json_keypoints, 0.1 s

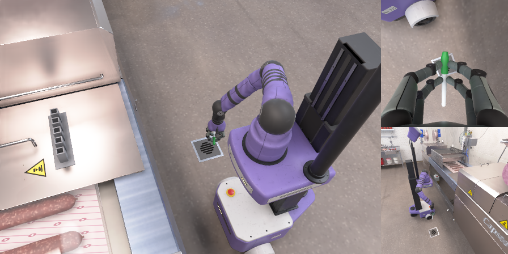R 43 -387 344, 0 0 -100, 95 -32 0, 9, tips 19 -11 146, 18 14 146, -18 10 146, -18 -11 146. Camera 578 511 1838, -23 -54 -81, -94 34 5
{"arm": {"points": [43.2, -386.8, 464.1, 30.0, -382.3, 344.0, 57.0, -391.5, 344.1], "thumb": [18.6, -10.9, 146.4], "index": [18.4, 13.7, 146.4], "middle": [-18.4, 9.8, 146.1], "ring": [-18.4, -10.9, 145.9]}}

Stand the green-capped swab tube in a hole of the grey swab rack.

{"arm": {"points": [43.3, -386.8, 485.0, 34.1, -383.6, 365.0, 53.0, -390.1, 365.1], "thumb": [18.6, 3.1, 140.4], "index": [18.4, -4.0, 138.8], "middle": [-18.4, -6.6, 138.0], "ring": [-18.4, 5.9, 138.2]}}
